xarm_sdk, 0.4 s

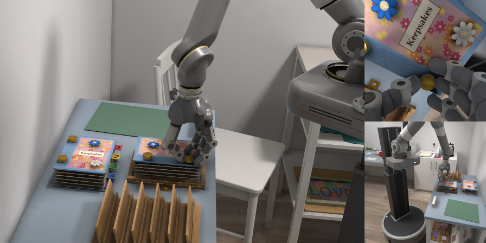R 334 321 90, -2 -4 -100, -46 -89 4, 19, tips 0 -18 173, 30 14 175, 0 24 178, -30 15 175. Base. Camera -428 1441 866, 51 -73 -45, -79 -60 7
arm.set_servo_cartesian([334.4, 320.9, 89.5, 177.5, -0.1, -27.1])
arm.set_gripper_position(106)
arm.move_thumb(0.0, -18.1, 173.2)
arm.move_index(30.3, 14.1, 175.5)
arm.move_middle(0.0, 24.2, 177.6)
arm.move_ring(-30.3, 14.5, 175.4)
base.move(0.0, 0.0, 0.0)

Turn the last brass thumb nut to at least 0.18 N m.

arm.set_servo_cartesian([333.9, 319.2, 86.4, 177.6, -0.2, -45.9])
arm.set_gripper_position(20)
arm.move_thumb(0.0, -7.2, 170.2)
arm.move_index(30.3, 12.5, 175.3)
arm.move_middle(0.0, 11.5, 174.7)
arm.move_ring(-30.3, 12.7, 174.7)
base.move(0.1, 0.0, 0.0)
